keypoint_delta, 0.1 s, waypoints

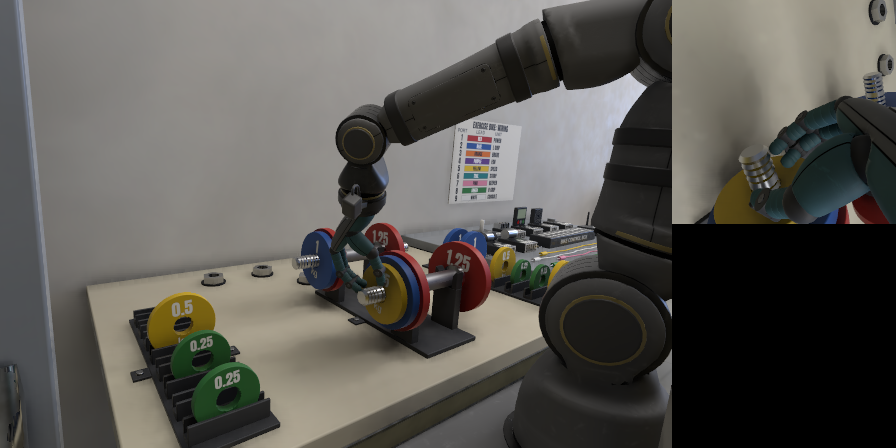R 56 184 553, 51 86 -2, -65 40 64, 30, tips 13 19 105, 20 61 105, 5 60 105. Base. Camera 301, 1 18 98, 100 -4 0

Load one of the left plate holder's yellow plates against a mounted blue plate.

R470488493496502502502498496t500505499i500499501m500498500 B500501500
